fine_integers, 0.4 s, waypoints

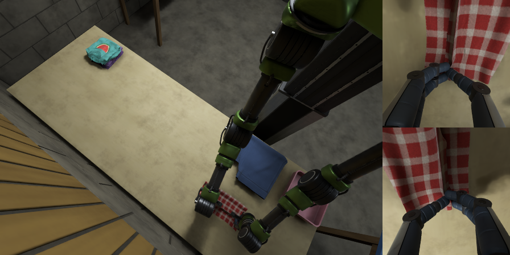R 518 -142 24, 7 -1 -100, 100 -3 7, 0, tips 0 -3 142, 12 6 143, -12 17 147. L 528 84 24, 8 1 -100, -100 3 -8, 0, tips 0 8 145, 12 -2 146, -12 -3 147. Base. Camera 610 -275 1113, -34 -12 -93, -54 84 8
51847,-14214,2386,22155,21464,745,0,0,-272,14165,1151,620,14274,-1152,1742,14673,52838,8438,2393,-21403,22130,-734,0,0,773,14526,1152,-238,14592,-1151,-340,14659,0,0,0

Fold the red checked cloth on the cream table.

52053,-14402,1996,22271,21584,463,14,0,254,13916,1152,-573,13580,-1151,1751,14668,53003,8628,1958,-21467,22297,-524,0,0,-1714,13077,1151,1453,13665,-1152,1542,13639,7,2,0
